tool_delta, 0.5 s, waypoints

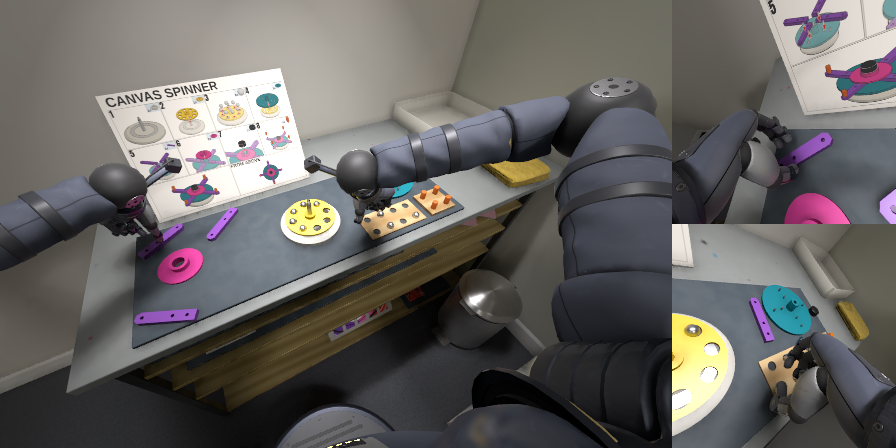R 71 440 435, 0 100 0, 47 0 88, 11, tips 18 28 106, 18 66 108, 6 43 74, -10 40 66, -21 39 60. L -438 456 388, 0 100 0, 88 0 -48, 32, tips 15 -23 125, 24 -70 126, 6 -70 125, -10 -40 66, -21 -39 59. Base. Camera 1356, 0 74 68, 100 0 0

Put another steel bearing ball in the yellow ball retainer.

R439544522500499474501t500500500i500499500m500500499r500500500l500500500 L500500500500500500501t500501500i500500500m500499500r500500500l500500500 B500500500
